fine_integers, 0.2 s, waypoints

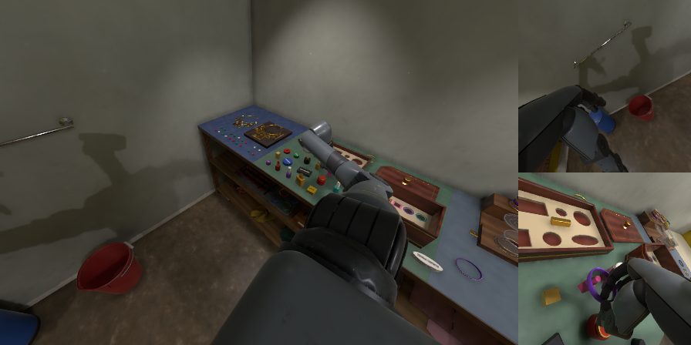R 198 -778 54, 7 14 -99, -90 -43 -12, 0, tips 17 37 107, 24 52 108, 6 44 67, -13 42 59. L 537 274 383, 0 0 -100, -100 0 0, 96, tips 17 13 122, 29 -106 123, 6 -107 125, -18 -107 121. Base. Head -54 43. Camera 99 -67 629, 43 -59 -68, -81 -59 0
19782,-77837,5424,-25305,15898,282,0,1726,3656,10700,2434,5152,10838,560,4390,6699,-1338,4156,5950,53673,27361,38296,22214,-22208,-11,9600,1687,1265,12195,2906,-10597,12349,560,-10689,12460,-1799,-10703,12099,0,0,0,-9422,7520

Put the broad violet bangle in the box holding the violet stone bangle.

19691,-77689,7706,-25520,15933,-859,0,1753,3787,10656,2436,4961,10705,560,4391,6748,-1345,4096,6059,53677,27367,38297,22211,-22214,-5,9600,1686,1263,12196,2906,-10597,12349,560,-10689,12459,-1799,-10703,12099,1,0,3,-9416,7521
